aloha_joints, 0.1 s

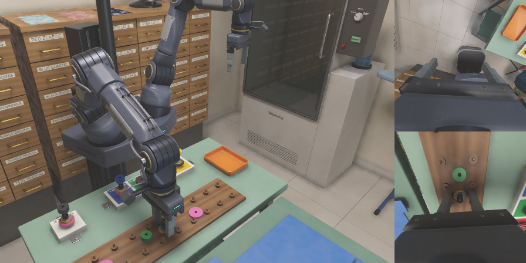R joints 13 43 -10 63 -13 68 -91, 565 -415 24, -1 0 -100, -97 26 1, 42. L joints -24 14 -11 78 -17 92 13, 443 213 259, 0 0 -100, 0 -100 0, 110. Torso joints 460. Base. Camera 928 -832 624, -46 73 -50, 84 54 1
[-0.414, 0.249, -0.193, 1.362, -0.295, 1.614, 0.224, 1.00, 0.231, 0.753, -0.171, 1.092, -0.231, 1.195, -1.583, 0.38, 0.460, 0.000, 0.000, 0.000]

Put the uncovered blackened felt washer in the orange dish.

[-0.415, 0.249, -0.193, 1.362, -0.295, 1.614, 0.224, 1.00, 0.206, 0.700, -0.168, 1.061, -0.235, 1.283, -1.581, 0.45, 0.460, 0.000, 0.000, 0.000]
